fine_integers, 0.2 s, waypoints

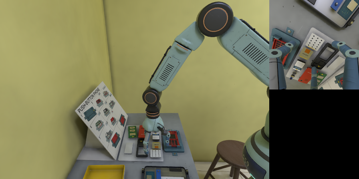R 449 -90 57, 0 -1 -100, 100 1 0, 109, tips 0 -63 147, 54 31 147, -54 31 147. Base. Camera 449 570 573, 11 -93 -34, -99 -9 -6
44860,-9049,5702,22047,22301,-94,10933,0,-6311,14701,5398,3125,14673,-5406,3139,14686,0,0,0

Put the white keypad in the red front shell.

45885,-7758,4902,22108,22338,6,10960,0,-6303,14705,5424,3151,14669,-5434,3166,14682,1,-1,0
